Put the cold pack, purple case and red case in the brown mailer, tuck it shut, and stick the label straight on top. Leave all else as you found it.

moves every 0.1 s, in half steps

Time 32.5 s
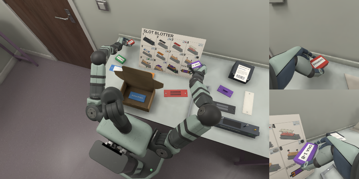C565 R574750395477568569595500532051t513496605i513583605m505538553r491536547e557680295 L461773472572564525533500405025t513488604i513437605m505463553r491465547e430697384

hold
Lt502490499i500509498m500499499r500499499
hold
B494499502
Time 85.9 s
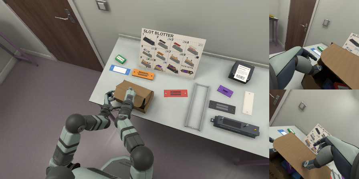C565 R467746351494590544531460586040t513503604i513575605m505537562r491534555e488678254 L440767361571534561565500424012t513477605i513444605m506462560r492467555e412691292

L471496470t500503500i500498500
L469496480
L480496488m500501501
hold
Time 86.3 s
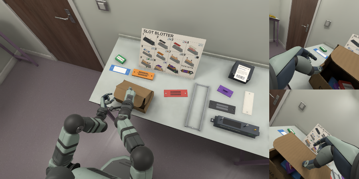C565 R467746351494590544531460586040t513504604i513575605m505537562r491534555e488678254 L435766357571534561565500424015t512480605i513442605m506463561r492467555e411689292

Rt500499500
hold
hold
L499500498
hold
R501498497
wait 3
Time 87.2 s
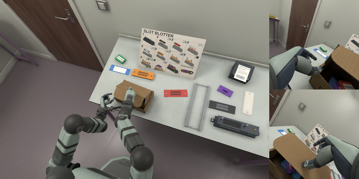C565 R467746351494590544531460586040t513503605i513575605m505537562r491534555e489678254 L435766357571534561565500424015t512480605i513442605m506464562r492467555e411689292

Le488504511
Rt499499499 Le462510531
Le440516546
Le420526559
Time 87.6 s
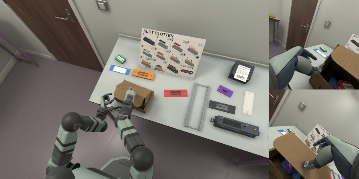C565 R467746351494590544531460586040t512503604i513575605m505537562r491534555e489678254 L435766357571535561565500424015t512480605i513442605m506464562r492467555e404690297

L497498499e431530549
L499498498502500499500e440534542
Le441540539
Rt501501500 Le444544535
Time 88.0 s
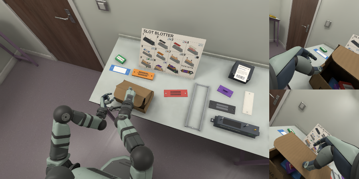C565 R467746351494590544531460586041t512502604i513575605m505537562r491534555e489678254 L434766357571534562566500425015t512480605i513442605m506464562r492467555e390698306

Rt501501501 Le447546532
Rt501502501 Le449548528
L489496501e450532517
L467492510504502503500e436494497
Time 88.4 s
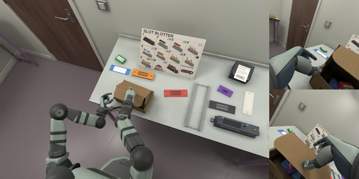C565 R467746351494590544531460586040t513503604i513575605m505537562r491534555e489678254 L434766358571534562566500425015t512480605i513442605m506464562r492467555e379706312

L462494513505508506500e427468481
Rt500502500 L476492510509514509500e440460475
L494492505512516510500e485448470
L500496504513518512500e539432462
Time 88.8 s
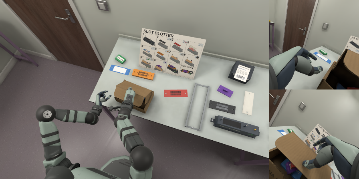C565 R467746351494590544531460586038t513505604i513575605m505537562r491534555e489678254 L427765361574535558559508420015t512480605i513442605m506464562r492467555e368698307

L501494506514518513500e592426455
L498488510514518513500e634444454
Rt500500499 L495490512514518513500e654478459
L491490513514518513500e654520471
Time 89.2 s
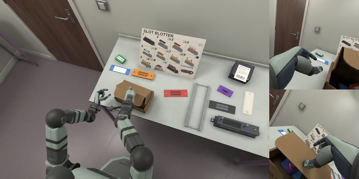C565 R467746351494590544531460586038t513505604i513575605m505537562r491534555e489678254 L427764363577537551546523414015t512480605i513442605m506464562r492467555e394686297

Rt501499499 L494490514516520514500
Rt501499500 L498490514517522516500e609584503
L500492513517522516500e566594520
L500494509516522514500e527586531
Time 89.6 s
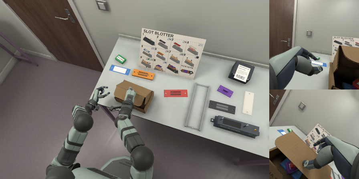C565 R467746351494590544531460586038t514505604i513575605m505537562r491534555e488678254 L426762367580541544528539412015t512480605i513442605m506464562r492467555e419702297

L497502508514520513500e451532550
L499500507515520512500e373476560
Rt500499500 L505492509520524512500e365470548
L509490509521526514500e405494530
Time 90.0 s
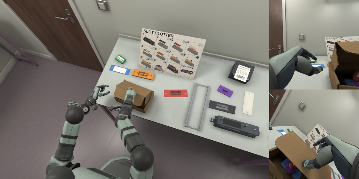C565 R467746351494590544531460586039t514505604i513575605m505537562r491534555e489678254 L427763369582546536509551414015t512480605i513442605m506464562r492467555e400703307

R501498497 L513496509520526517500e441510521
L517502507521526519500e460516518
Rt500500501 L516506505521524519500e470520515
L514508506520524517500e473520514
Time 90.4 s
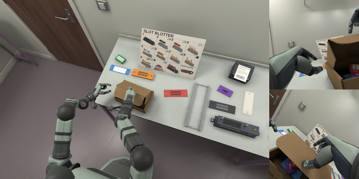C565 R467746351494590544531460586039t515504604i513575605m505537562r491534555e489678254 L430764371581552527485563424015t512480605i513442605m506464562r492467555e390706311

L515506508518524518500e474518511
L515506508519524520500e476518510
L516506505518524518500e480520510
Rt500499500 L516506505518524518500e480522510
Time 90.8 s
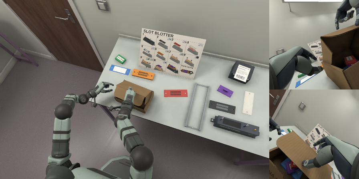C565 R467746351494590544531460586039t514504605i513575605m505537562r491534555e488678254 L433766373578560520463569438015t512480605i513442605m506464562r492467555e385710313

L517504507521524519500e482522509
L517506507521524519500e485526510
L516506505518524518500e485528510
L516506505518524518500e487530509
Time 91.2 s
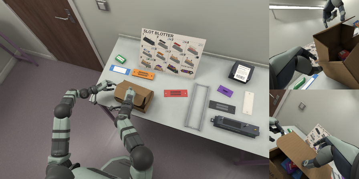C565 R467746351494590544531460586039t514504605i513575605m505537562r491534555e488678254 L437768375572568516443570458015t512480605i513442605m506464562r492467555e381714315

Rt500499499 L517504507519524520500e489532510
L516506505518524518500e491536509
L516506505520524517500e493540508
Rt499499500 L513504503515518512500e495536507
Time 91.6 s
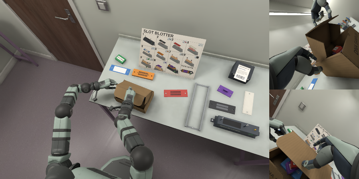C565 R467746351494590544531460586040t515503604i513575605m505537562r491534555e488678254 L440770377565575513427566480015t512480605i513442605m506464562r492467555e379721316

hold
Rt499500500 L503498496501502502500
hold
L502498495
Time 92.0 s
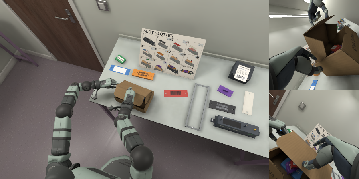C565 R467746351494590544531460586040t514503604i513575605m505537562r491534555e488678254 L440770377563576513425564484015t512480605i513442605m506464562r492467555e379723317

hold
Rt500501500
L504496494
hold
hold
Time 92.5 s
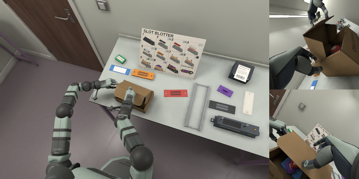C565 R467746351494590544531460586040t514503604i513575605m505537562r491534555e488678254 L441770377563576513425564484015t512480605i513442605m506464562r492467555e379722317

hold
L511502495
Rt501502500 L519508493500498500500
Rt501502501 L515514495e501510502
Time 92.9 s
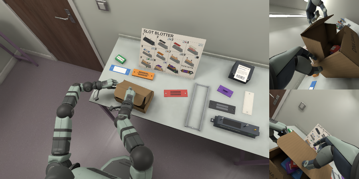C565 R467746351494590544531460586039t514504604i513575605m505537562r491534555e488678254 L443772377563576513425565484015t512480605i513442605m506464562r492467555e380722317

L507518496e490518503
L500522496i500499500e491524505
L500520496e495522503
L503512496
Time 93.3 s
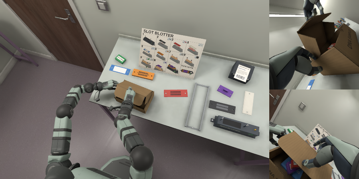C565 R467746351494590544531460586038t515505605i513575605m505537562r491534555e488678254 L443775376564576513426565484016t512480605i513440605m506464562r492467555e379725317

Rt500499500 L503510496
hold
Li500503500
R504502498498502501500t500498499
R504504500493512504500 L503512496i500504500
